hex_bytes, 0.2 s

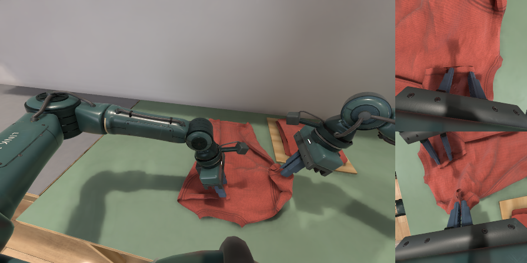R 237 351 267, -33 94 7, 20 0 98, 4. L 75 434 269, 34 94 -7, -19 0 -98, 33. Base. Head 11 39. Camera 457, 0 63 78, 100 0 0

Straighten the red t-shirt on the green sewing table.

800800800800800800F3D7FB80280F800800800B22800800800800800
